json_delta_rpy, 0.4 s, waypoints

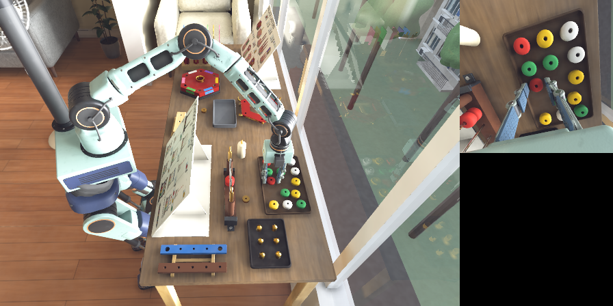R 559 -231 34, -1 0 -100, 93 -37 -1, 42. Base. Camera 140 -758 921, 27 60 -75, 92 -39 2

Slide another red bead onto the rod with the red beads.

{"arm": {"position": {"x": 0.1, "y": 0.2, "z": 0.6}, "rotation": {"roll": 0.1, "pitch": -0.4, "yaw": 0.0}, "grip": 0.20}}
